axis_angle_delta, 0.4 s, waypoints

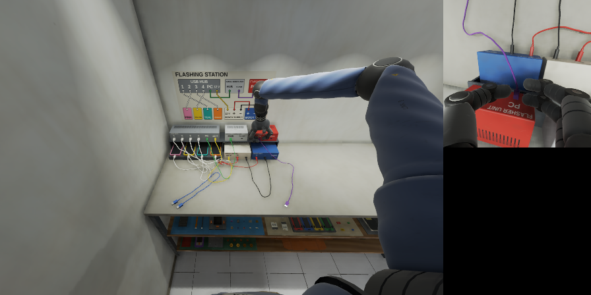R 899 -401 146, 10 -18 -98, 13 98 -17, 20, tips 0 -22 159, 15 20 160, -15 20 160. Base. Camera 144 -20 760, 75 -11 -65, -15 -99 0

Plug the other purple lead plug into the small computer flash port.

position: -9.3 1.0 1.2; rotation: 0.02 0.08 1.00 2.1; gripper: 2.5; thumb: 0.0 -0.4 0.0; index: 0.0 0.4 0.0; middle: 0.0 0.4 0.0
base: 0.0 0.0 0.0
